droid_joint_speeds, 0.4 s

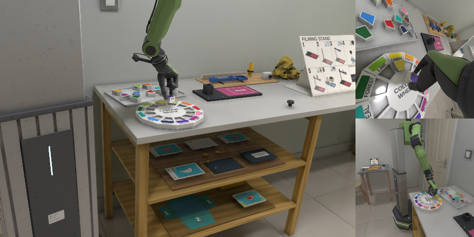R joints -63 53 92 -44 107, 11 -539 77, -30 3 -95, 37 -92 -15, 17, tips 15 25 124, 15 67 125, 6 45 62, -10 43 56. Torso joints 898. Base. Camera -967 233 488, 71 -60 -38, -63 -78 6

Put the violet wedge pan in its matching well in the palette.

[-0.01, -0.21, -0.01, -0.33, 0.43, 0.98, 0.000, 0.000, 0.000, 0.000, 0.000, 0.000, 0.000, 0.000, 0.000, 0.000, 0.000, 0.000, 0.000, 0.000, 0.000, 0.000]
